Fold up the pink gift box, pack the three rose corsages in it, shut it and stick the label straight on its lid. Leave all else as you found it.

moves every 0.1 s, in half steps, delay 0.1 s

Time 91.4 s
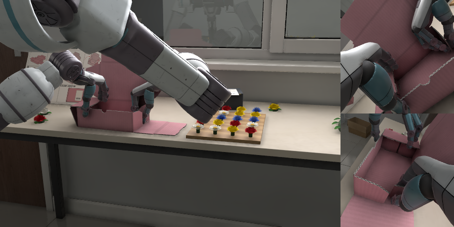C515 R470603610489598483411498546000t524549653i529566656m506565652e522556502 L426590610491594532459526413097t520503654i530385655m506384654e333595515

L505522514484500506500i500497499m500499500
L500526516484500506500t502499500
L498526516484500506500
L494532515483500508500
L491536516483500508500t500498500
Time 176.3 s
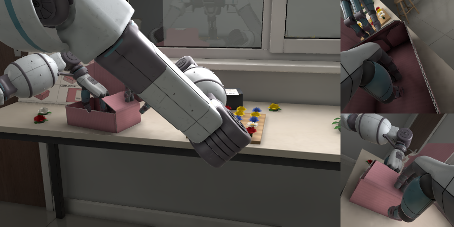C515 R467585601458586528428449548050t522523653i530593654m506593655e529573468 L424605616498600502405497530016t521460653i530425653m506421654e330570547

R491512518503500505500t500503500m500496500 L493544502499500498500
R482514530507500512500t500505500i500495500m500494500 L491546504495500495500
R475518531508500515500t500505500i500497501 L491546504494500492500
R475520524508502515500t500502500i500500501m500499500 L493546502492500490500
R476522519t500509498i500495499m500499500
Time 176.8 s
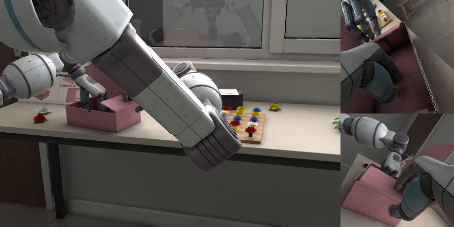C515 R463585605451581533433441544039t522527654i530588655m506585654e524576470 L424605616502600500405502530016t522458652i530423654m506420654e329571546

R479522517t501516497i499490498m500497499
R483518516493498488500t500501500i499500500m500501501 Lt500507502
R483520516485498477500i500504501m500502501 L500546500
R481522518479500470500
R481526516477500469500t499502500m500502501
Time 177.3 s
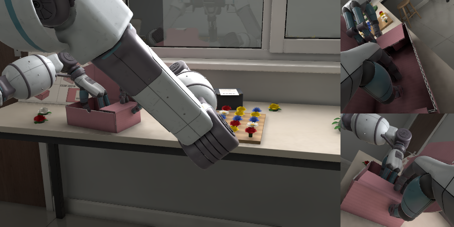C515 R459588607460587527427451548040t521526653i530586655m506587654e524574475 L424605616503600499405503530017t521459651i530423654m506420654e329571546

R484528514479500470500
R486532513479500472500t500504500i500499500
R486542513478500473500t501508499i500497499m500499500e502468546
R489550511478498473500t501511498i500496499m500499501
R491560510480498476500
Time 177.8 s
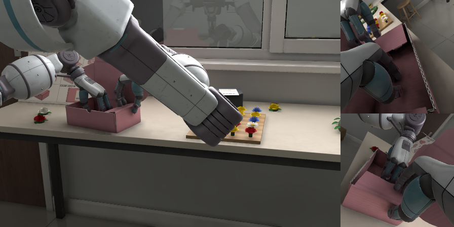C515 R457588608482597515419477554043t521521654i530585654m506584650e527564487 L423605616503600500405503530016t521458651i530422654m506420654e329571546

R494568509480500480500
R497570505483500485500t501515498i500498501m500502504
Rt501516498i500498501
Rt501517498i500497501
Rt501519498m500503504
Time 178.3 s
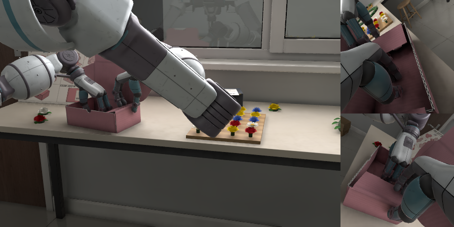C515 R457588609487598511418483554043t521519654i530583653m506581650e526562490 L423605616503600500405503530017t520458651i530422654m506420654e329571546

Ri500496501
R504568501490500491500t501519497i500497500m500502503
R514556495494500498500t501514498i500501501m500505503
R525548490498500506500t501507499i500506502m500509504
R533544486505500514500t501502500i500508502m500509504
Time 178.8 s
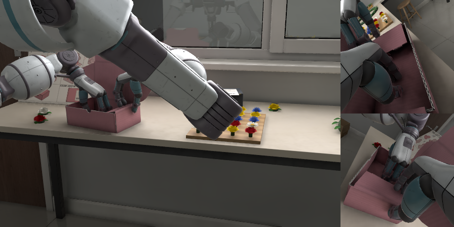C515 R458589608482597514419478554042t521525653i530588654m506587651e527564486 L423605616504600499405504530016t520458651i530422654m506420654e329571546

R535540485507500519500t501498500m500506504
R532534490506500518500t500497500i500503499m500503504
R524526494504500516500
R517520498507500519500i500497499m500494501
R515514500512500526500m500491500
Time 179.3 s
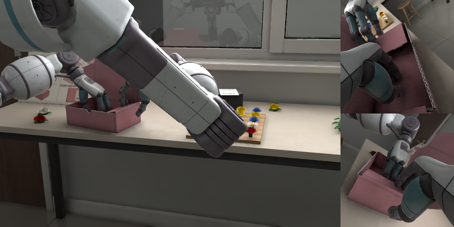C515 R463590605467591524423459550055t521523653i530597654m506600656e528569476 L423605616504600499405504530016t521458651i530421654m506420654e329571546

R510508501515500529500i500496500m500492499
R507502504517502529500i500498500m500494499
R500502506516502525500m500496499
R498506508511502520500i500501500
R493506511m500499499
